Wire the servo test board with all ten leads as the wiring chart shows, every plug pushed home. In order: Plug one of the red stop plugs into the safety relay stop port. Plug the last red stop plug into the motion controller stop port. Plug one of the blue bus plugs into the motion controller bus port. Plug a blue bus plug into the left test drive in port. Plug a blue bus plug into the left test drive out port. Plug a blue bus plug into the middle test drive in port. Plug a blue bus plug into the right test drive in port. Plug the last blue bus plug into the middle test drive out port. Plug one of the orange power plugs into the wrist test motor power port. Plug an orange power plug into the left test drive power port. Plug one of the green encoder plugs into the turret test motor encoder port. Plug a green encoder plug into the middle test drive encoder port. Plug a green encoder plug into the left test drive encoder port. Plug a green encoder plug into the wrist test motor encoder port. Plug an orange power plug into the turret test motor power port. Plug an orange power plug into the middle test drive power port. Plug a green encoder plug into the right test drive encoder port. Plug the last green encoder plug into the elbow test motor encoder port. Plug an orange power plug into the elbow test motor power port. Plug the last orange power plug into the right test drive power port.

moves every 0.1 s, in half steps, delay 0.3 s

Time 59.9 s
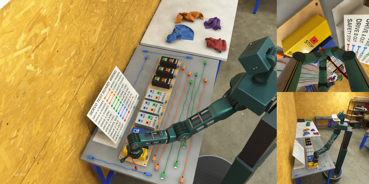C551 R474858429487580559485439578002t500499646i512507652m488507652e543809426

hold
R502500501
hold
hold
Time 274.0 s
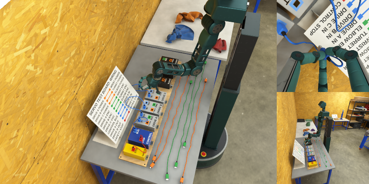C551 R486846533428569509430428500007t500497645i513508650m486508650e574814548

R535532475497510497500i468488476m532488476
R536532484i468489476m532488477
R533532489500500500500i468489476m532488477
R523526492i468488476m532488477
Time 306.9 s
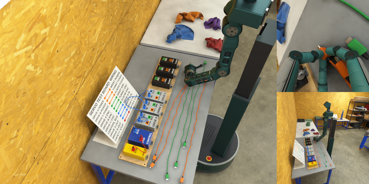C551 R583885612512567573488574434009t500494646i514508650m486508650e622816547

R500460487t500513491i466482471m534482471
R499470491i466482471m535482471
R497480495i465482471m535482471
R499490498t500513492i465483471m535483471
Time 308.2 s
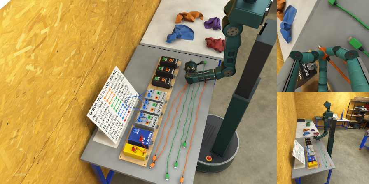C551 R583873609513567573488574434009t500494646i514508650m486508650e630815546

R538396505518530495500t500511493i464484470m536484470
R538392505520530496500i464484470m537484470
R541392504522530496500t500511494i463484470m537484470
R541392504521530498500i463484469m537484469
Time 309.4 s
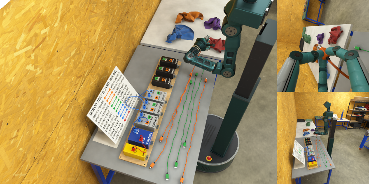C551 R606810611556538573464591480009t500494647i514508650m486508650e629815544

R447508496458482500500i462484468m538485468
R437522495450476499500t500508495i462484467m538485467
R432528496448472501500i462485467m538485467
R430528495447468503500t500508496i462485467m538485467
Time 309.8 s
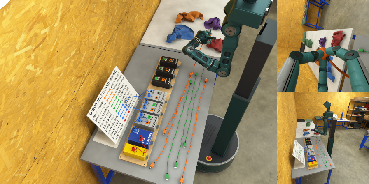C551 R605799611559544568463589475009t500494647i514508650m486508650e622816546

R430528495448466505500i462485468m538485468
R432528496450464506500i462485468m538485468
R432530496451462508500t500508496i462485467m538485467
R430530495451462508500i462485467m538485467
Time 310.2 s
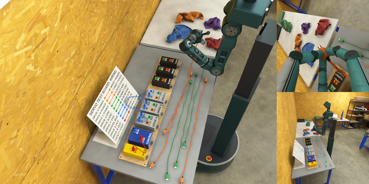C551 R591806610546568557472573437009t500494647i514508650m486508650e612816550

R432530496451462510500t500507496i462485467m538485467
R434534497450462512500i462485467m538485467
R437538495452464513500i462485468m538486468
R441546495450468512500t500507497i462486468m538486468
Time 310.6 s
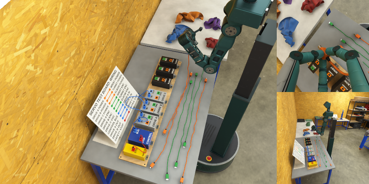C551 R576813608530587539490543410009t500494647i514508650m486508650e602815553

R447554494448472513500t500506497i461486467m539486467
R454560492444480512500i461485467m539486467
R459564492443486510500i461486467m539486467
R464564493441496507500i462486468m538486468
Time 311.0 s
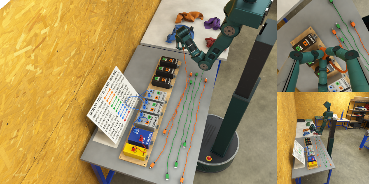C551 R562821606517598511513509401009t500493647i514508650m486508650e596813560

R466564494441502503500i462486468m538486468
R468558494448506499500i461486467m539486467
R468554496457508495500t500505498i461486467m539486467
R465552500471508498500i461486467m539486467
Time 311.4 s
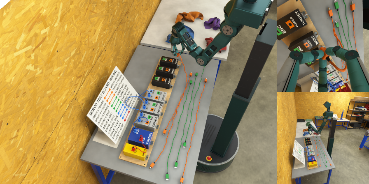C551 R553834603512595471525469408009t500493647i514508650m486508650e593810568

R462550501485506500500i461486468m539487468
R461548503i461487468m539487468
R463544503i461487468m539487468
R469538505t500504498i461486467m539487467
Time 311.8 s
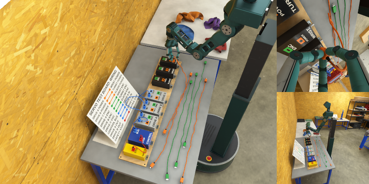C551 R546846602513580442520440422010t500493647i514508650m486508650e588806577

R475532505i461486467m539487467
R484522504i461487467m539487467
R491512501500500500500t500504499i461487468m539487468
R496506501i461487468m539487468
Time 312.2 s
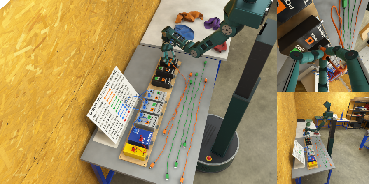C551 R538855602512579440519439423010t500493647i514508650m486508650e583803579

Ri461487468m539487468
Rt500503499i461487467m539487468
Ri461487467m539487468
Ri461487467m539487467
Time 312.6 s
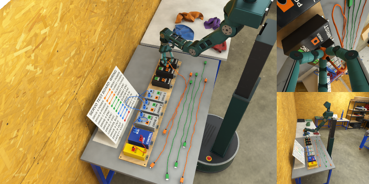C551 R535859603512579440519438423010t500493648i514508650m486508650e581801580

R500502500502500501500i461487467m539488467
R501506498504500501500i461487467m539488468
R502510499506500502500i461487467m539488468
R502514499508500500500t500502499i461487467m539488467
R502516499508500500500i461487467m539488467
R501516498i461488468m539488468
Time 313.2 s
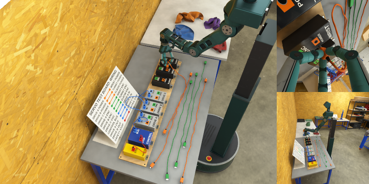C551 R536859603512580441519440423010t500493648i514508650m486508650e582802579

R500514500502500501500t500502500i461488468m539489469
R500512500i461488468m539489469
R500510500i461488467m539489468
R500506500i461488467m539489468
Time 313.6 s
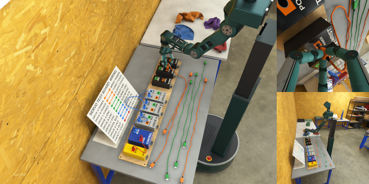C551 R536863602511583445519444420010t500493648i514508650m486508650e583803577

Rt500501500i461488467m539489468
Ri461488468m539489468
Ri461489468m539489468
Ri461489468m539489468
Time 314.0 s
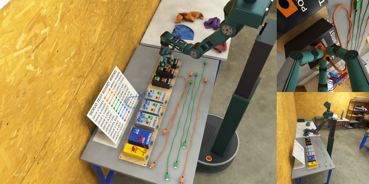C551 R536864603511583445519444420010t500493648i514508650m486508650e583803577

Rt500505498i456483455m544484456
R501504498t500508496i454482451m546482452
R501508498502500499500i455482452m545483453
R501514498t500508496i456484457m544484458
R501518498501502498500i456484457m544484458
R501522496i456483455m544484457
R501524496i455483454m545483455
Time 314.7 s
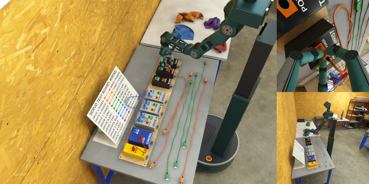C551 R536865602511583446519444419009t500493647i514508650m486508650e583803577

R502526494t500523482i462478464m538478464
R502522494
hold
Rt500520484
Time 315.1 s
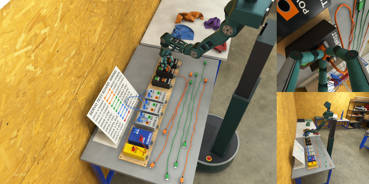C551 R536867603511583445518444419009t500494647i514508650m486508650e582803577

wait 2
R501508496t500510493i478487485m523487485
R501500498t500500501i499500500m501500500
R501498498t500499500i501500500m499500500
R501500498t500498500i501500500m499500500
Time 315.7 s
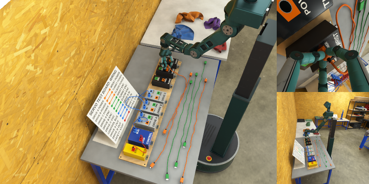C551 R536868603511583446518444419007t500497645i514508650m486508650e582803578

Rt500498499i501500499m499500499
Rt500497500i501501500m499501500
R500494500t500497501i502501500m498501500
R498486506t500497501i502501500
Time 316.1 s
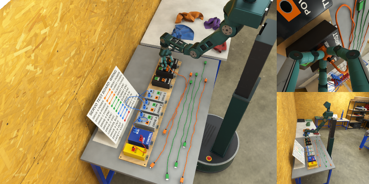C551 R536868603511583445518444419012t500494645i516509651m484509651e582803578

R498476512t500499500i501500500
R497468516t500494503i501500501
R497464518t500490504i502501501m498501501
R497464516t500489505i502501501
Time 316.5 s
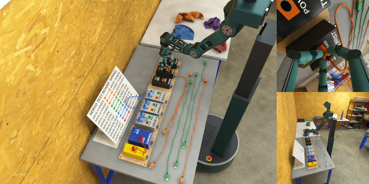C551 R536866603511583445518444419017t500491646i518510650m482510651e582803578

R498472512t500491503i502501501m498501501
R498482508t500495502m498501501
R499492504t500497501i501501501
hold
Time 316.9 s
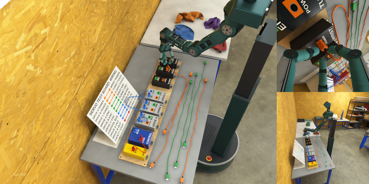C551 R535858607511583446518445419027t500480651i519511651m481511652e581801580

R500500500
hold
R499498498
R489496488499498502500
R478494477499498504500
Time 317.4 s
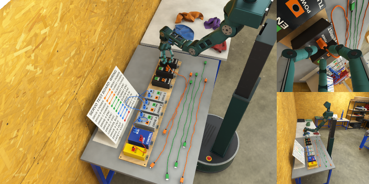C551 R535857608511583445518444419031t500476652i521512652m479512652e581801581

R463492455498500506500
R451488435496502507500
R449486413494506506500
R456488399492510506500
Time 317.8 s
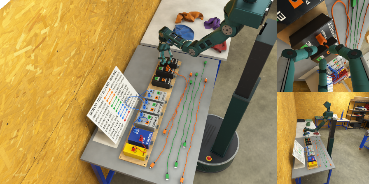C551 R532856604510583445520444419031t500476652i521512652m479512652e580801580

R469492388489516503500
R487496385488520498500
R502498384487524496500
R513502381485528493500
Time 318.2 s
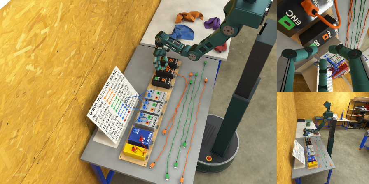C551 R521853585504581441518442421032t500476652i521512652m479512652e579803572

R524506382484530491500
R529508383483530488500
R533512387481532486500
R535514385482532484500
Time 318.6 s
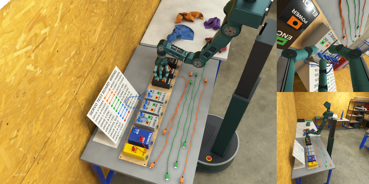C551 R522853559494575434501434425032t500476652i521512652m479512652e585809561

R534518387483534480500
R534520389484534478500
R535524393485534474500
R532528395485534473500
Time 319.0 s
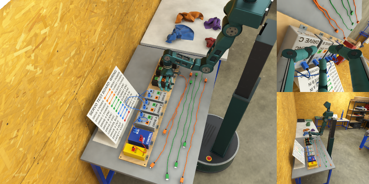C551 R530855535486568428477427435032t500476652i521512652m479512652e596814553

R525532399486536471500
R517536403485538468500
R506540406486538464500
R494542410486540462500
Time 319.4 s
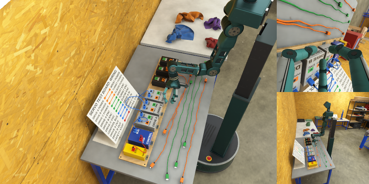C551 R537861512480564426449429452032t500476652i521512652m479512652e605815548

R478544420488540463500
R469546432492538464500
R460540446495532469500
R462532459495526475500
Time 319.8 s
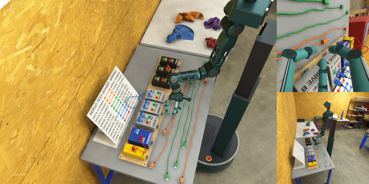C551 R538869492475564427421443477032t500476652i521512652m479512652e603815545

R470522474496518484500
R481514486499512491500
R489506495499506496500
hold
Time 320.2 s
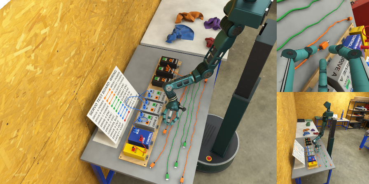C551 R531877481473567430408460498032t500476652i521512652m479512652e591812540

hold
hold
R497504495
R493508488500502500500
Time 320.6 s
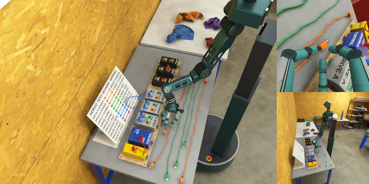C551 R529879480472567431407463501032t500476652i521512652m479512652e587810538

R491514476499504502500
R488518471499506502500
R487520473
R491520481
R493516488500502500500
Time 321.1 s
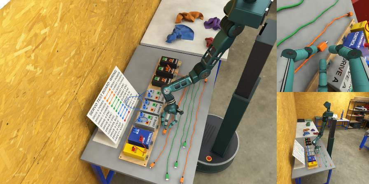C551 R528880477471567432407463503032t500476652i521512652m479512652e585809537

R496510493t500501500i498499500m502499500
R499506496t500504500i496498500m504498500
R501504498t500504501i496497500
R500506500t500503501m504498500
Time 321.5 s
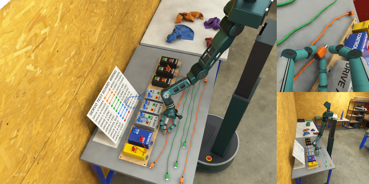C551 R525884473469567432407462505032t500476652i521512652m479512652e580807534

R498506501t500506498i490494496m509495496
R498506501t500513493i481489489m519489489
hold
Rt500510495i491495494m515492492
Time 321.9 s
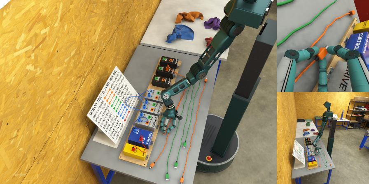C551 R526885472469566432407462505022t500482652i517510653m483510652e579806533

Rt500512494i488493493m517490490
Rt500521488i478487484m528484480
R502502501t500526484i473484478m533480473
R503498503t500527483
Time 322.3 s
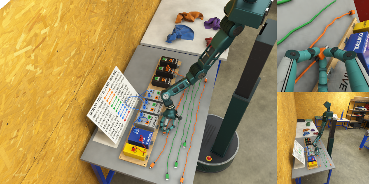C551 R525886472469566432408462505013t500483651i509505648m485509651e579806533

R505492506i475485479m533480473
R505478510i477486481
R507464512i481488484m533480472
R509460513t500522487i496497498m528482478
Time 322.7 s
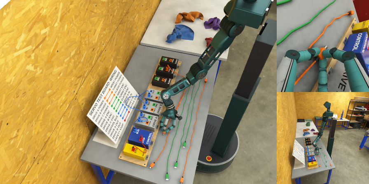C551 R525885472469566432408462505010t500484651i506504647m486508651e579806533

R507460512t500511495i503502506m516491490
R503468509t500511494m515492490
R501478504t500492505i521512519m491505507
Rt500498504i518510518m495503506
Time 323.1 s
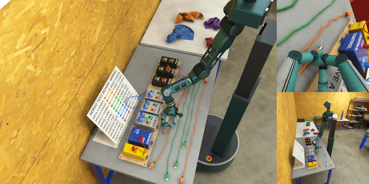C551 R526879474469567432407462505001t500492647i487493632m496502645e585809536

R500498500t500505503i516509516m497502504
Rm504497500
Rm507496498
R502498501499502498500t500502497i512507505m502499498
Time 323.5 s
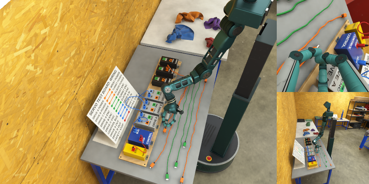C551 R527874476469567432407462505006t500487652i493496642m489506653e588810537

R505496497495508494500t500496497i517510504m497502498
R509494497491516487500t500490497i520512504m492505498
R516492495486526479500t500488499i515509501m490506499
R518492495481534473500i509505501m493504500
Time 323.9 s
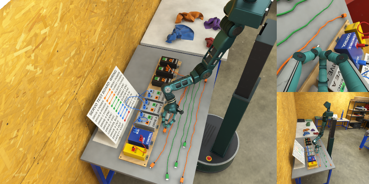C551 R527874476469567432407463506001t500488655i499499649m489507654e588810537

R518492497476540468500
R517492499475542465500
R515494500475542465500
R512496502473542465500
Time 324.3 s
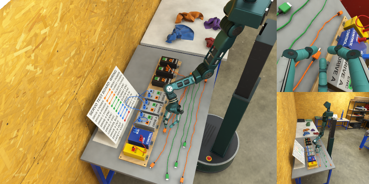C551 R530872475466565432406478525029t500477652i519511652m481511652e592812539

R511498504473542465500
R510498503473542465500
R510498501473542465500
R510498503473542465500
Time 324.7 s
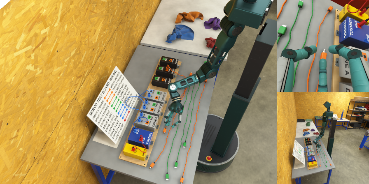C551 R533871475462562432417509555032t500476652i521512653m480512652e599814542

R510498503473540465500
R508498502473540465500
R505498504473540465500
R505500506474540463500
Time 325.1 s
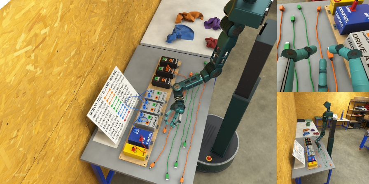C551 R535870475457560433448544573032t500476652i521512653m480512652e609816545

R502504507474538463500
R497508510476538461500
R492516512479538460500
R485524514480536463500
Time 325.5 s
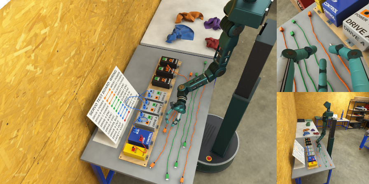C551 R536870476454560434481565573032t500476652i521512653m480512652e614816547

R481532515485530466500
R479530514491524474500
R483522509496516484500
R490514505499510491500
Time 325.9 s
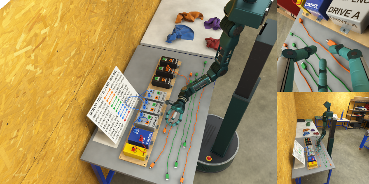C551 R534873479455563437521576561032t500476652i521512653m480512652e616816547

R495506503
hold
hold
R495504494
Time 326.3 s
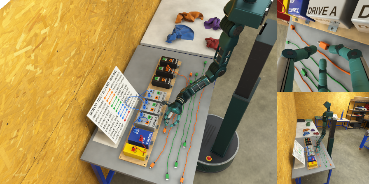C551 R530879481456567440539575554032t500476652i521512653m480512652e613816546

R491508489
R483514480
R480518475
R482520476502498501500
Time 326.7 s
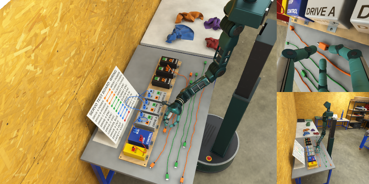C551 R530879480456567440540574554032t500476652i521512653m480512652e613816546

R487520481
R491516489
R494510494t500502500i497498500m502499500
R497508497t500505500i495497500m504498500
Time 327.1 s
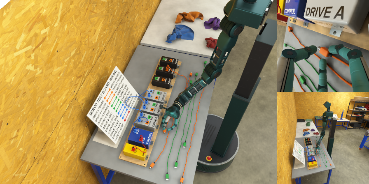C551 R526883475456567440539574555032t500476652i521512653m480512652e605815542

R498506499
R500506500t500501500i498499499m501500500
R500508500t500507497i489494495m510494496
Rt500515493i480488488m519489489
